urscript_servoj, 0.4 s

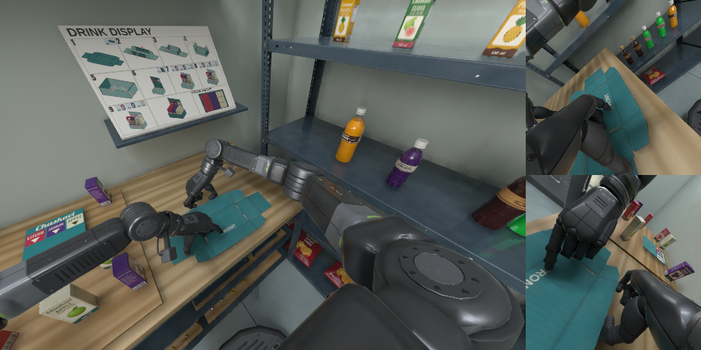R joints 69 24 -65 58 99 -77 -70, 557 -107 25, 0 0 -100, -8 100 0, 29, tips 16 17 107, 16 77 107, 6 44 74, -9 41 66, -21 39 60. L joints 75 23 -90 96 83 -48 -14, 413 -61 12, 0 -1 -100, -10 100 -1, 71, tips 14 13 122, 15 -103 124, 6 -43 75, -10 -40 66, -21 -39 60. Torso joints 310. Base. Head -34 40. Camera 77 -48 550, 62 -43 -66, -56 -83 2
servoj([1.2084, 0.4172, -1.1309, 1.0042, 1.7267, -1.3465, -1.2147]) # right
rq_move(179) # right
set_thumb([0.016, 0.017, 0.107]) # right
set_index([0.016, 0.077, 0.107]) # right
set_middle([0.006, 0.044, 0.074]) # right
set_ring([-0.009, 0.041, 0.066]) # right
set_little([-0.021, 0.039, 0.060]) # right
servoj([1.3036, 0.3941, -1.5761, 1.6676, 1.4416, -0.8398, -0.2496]) # left
rq_move(66) # left
set_thumb([0.014, 0.013, 0.122]) # left
set_index([0.015, -0.103, 0.124]) # left
set_middle([0.006, -0.043, 0.075]) # left
set_ring([-0.010, -0.040, 0.066]) # left
set_little([-0.021, -0.039, 0.060]) # left
set_torso([0.310])
set_base([0.000, 0.000, 0.0000])
set_head([-0.5905, 0.6924])

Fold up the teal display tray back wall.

servoj([1.2388, 0.3640, -1.1246, 0.8625, 1.7348, -1.3889, -1.3021]) # right
rq_move(123) # right
set_thumb([0.016, 0.002, 0.125]) # right
set_index([0.015, 0.089, 0.126]) # right
set_ring([-0.010, 0.040, 0.065]) # right
set_little([-0.021, 0.039, 0.059]) # right
servoj([1.2917, 0.3934, -1.5836, 1.6520, 1.4398, -0.8342, -0.2668]) # left
rq_move(108) # left
set_thumb([0.010, 0.007, 0.123]) # left
set_index([0.015, -0.091, 0.127]) # left
set_little([-0.022, -0.039, 0.060]) # left
set_base([0.000, 0.000, -0.0002])
